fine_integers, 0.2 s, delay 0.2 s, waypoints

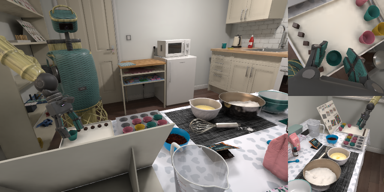R 721 -179 55, 37 19 -91, 45 -89 0, 59. Base. Camera 1375 -228 424, -77 53 -37, 58 81 -5
72065,-17909,5533,-28953,-6927,-6313,5918,0,0,0

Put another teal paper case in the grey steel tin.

72041,-17988,5530,-28964,-6902,-6245,4414,4,2,2
